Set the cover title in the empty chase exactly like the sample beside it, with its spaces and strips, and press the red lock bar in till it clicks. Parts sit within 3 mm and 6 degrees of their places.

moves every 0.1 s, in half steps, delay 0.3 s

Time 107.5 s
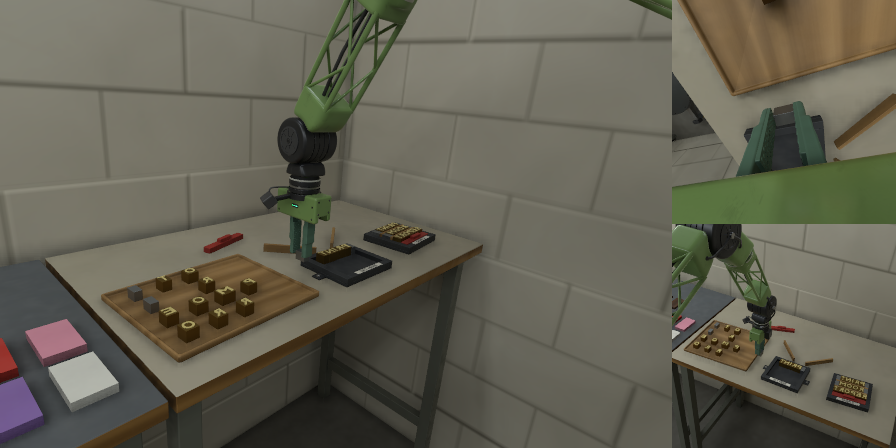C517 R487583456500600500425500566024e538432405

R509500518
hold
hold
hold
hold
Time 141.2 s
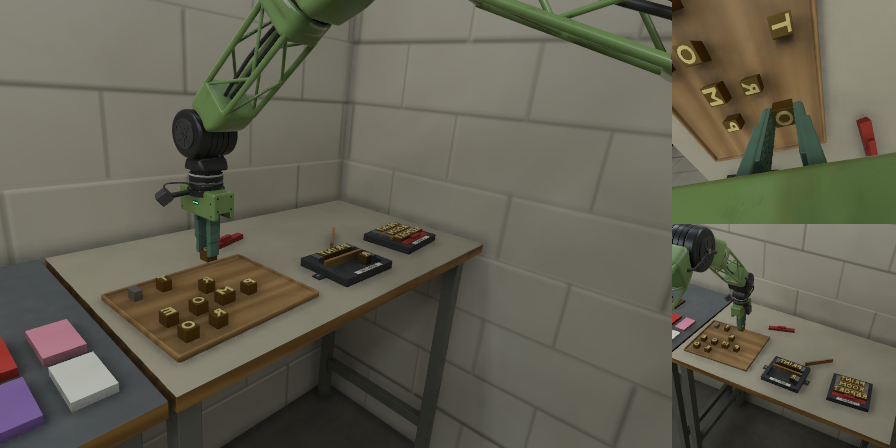C517 R444583444500600500422500563024e515446389

R603502540498502499500
R603502540499504497500
R600500541
R601500539500502500500
R603502540500502500500
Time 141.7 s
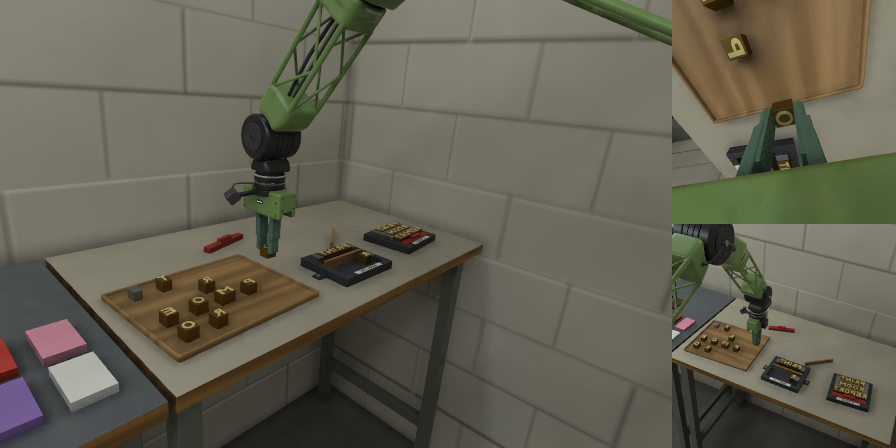C517 R472583455500600500424500565024e530436400

R603502540500502500500
R601500539
R599502538501502498500
R591502536501504498500
R567500525
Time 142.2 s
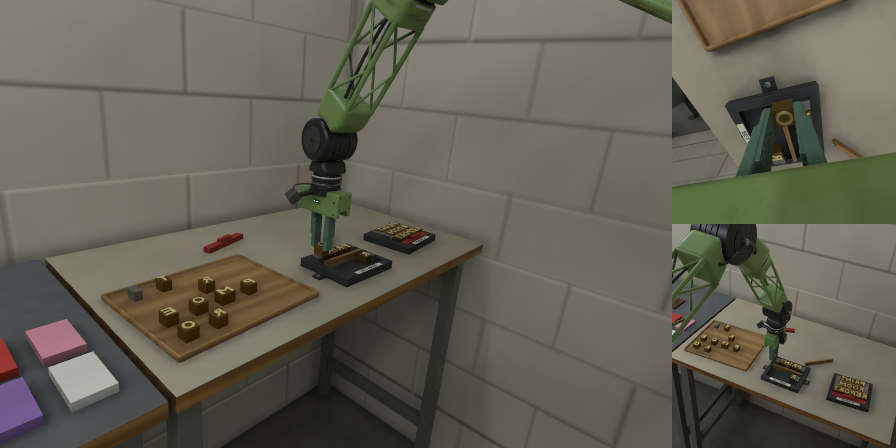C517 R500584466500600500425500566024e546429411

R543498517
R521500507
hold
hold
hold
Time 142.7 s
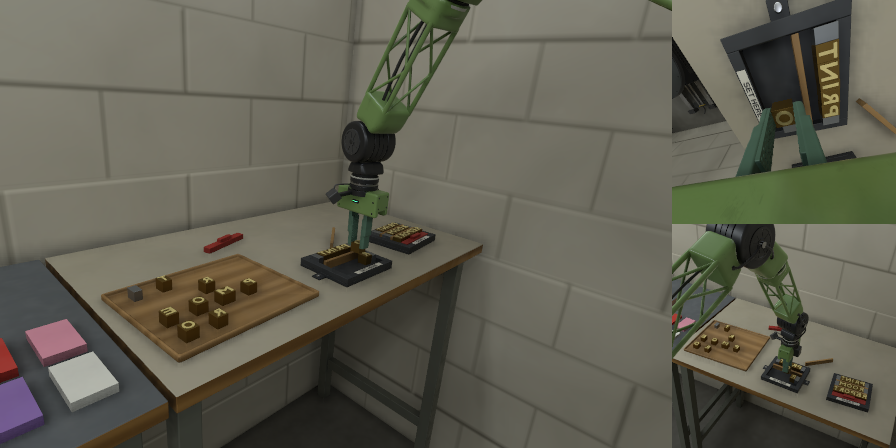C517 R517584472500600500426500567024e556427416

hold
R500512500
R500526500
R499532502
R499530502
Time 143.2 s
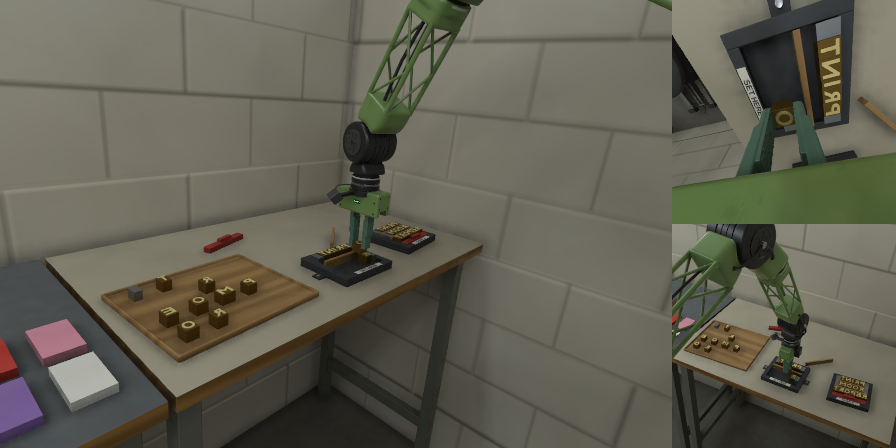C517 R517585472500600500426500567024e556428417

R502526501
R504518501
R502508501
R500504500500500500510
R499502502500500500504
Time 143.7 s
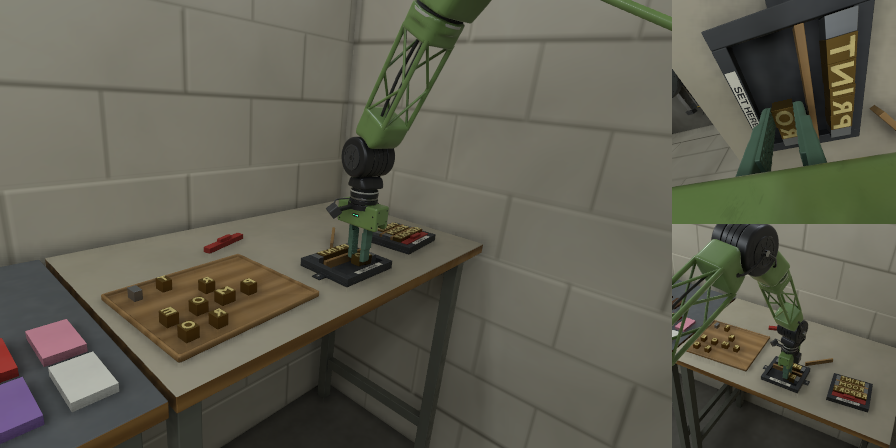C517 R517593472501600500426500567024e554434419

hold
hold
hold
hold
hold
hold
